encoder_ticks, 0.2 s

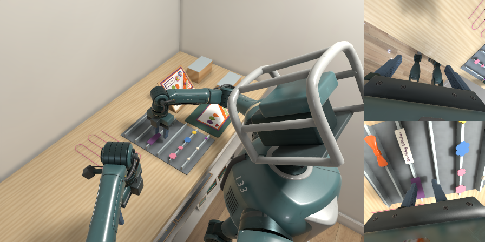R joints 47 51 -44 99 -114 104 -37, 461 -304 53, -1 1 -100, -95 31 1, 38. L joints 101 35 -83 109 -77 100 -104, 402 110 229, 0 0 -100, 0 -100 0, 110. Torso joints 421. Base. Camera 173 421 920, 18 -68 -71, -96 -29 2
2583,2623,1551,3180,754,3226,1628,38,3195,2447,1107,3288,1171,3183,860,110,421,0,0,2048

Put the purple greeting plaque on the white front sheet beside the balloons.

2633,2555,1519,3106,725,3225,1624,38,3194,2447,1106,3289,1170,3182,861,110,422,0,0,2048
